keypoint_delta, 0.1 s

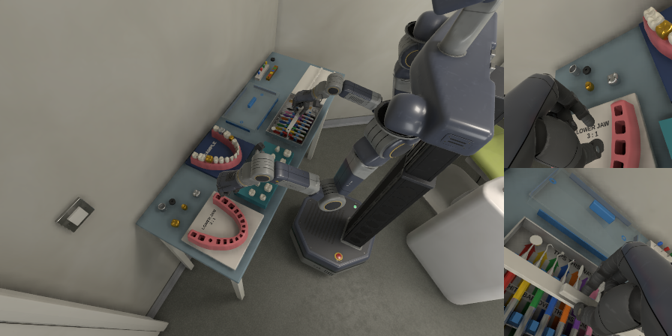R 225 928 910, -2 100 1, -87 -2 49, 1, tips 15 36 124, 16 59 125, 7 45 65, -10 42 58, -22 41 53. L -76 851 450, 0 100 0, 98 0 -21, 8, tips 15 -31 124, 15 -63 125, 6 -44 75, -10 -40 66, -21 -39 60. Base. Camera 1025, 0 84 54, 100 0 0

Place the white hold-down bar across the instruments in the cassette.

R499502500497499503504499499t501507498i501494498m500500500r500500501l500500500 L500500500505500499496500501t500501501i499499500m500500500l500500500 B500500500
